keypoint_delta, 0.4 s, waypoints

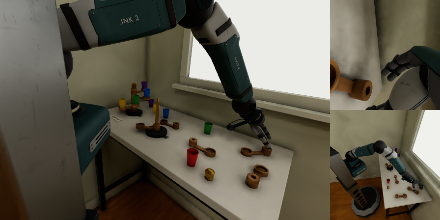R 441 309 568, 57 77 -28, 45 -1 89, 63, tips 15 8 124, 21 86 126, 4 85 125. Base. Camera 367, 2 33 94, 100 -6 0

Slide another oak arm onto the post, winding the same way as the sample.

R502502500502498505495501493t500506500i500496500m500495500 B500500500
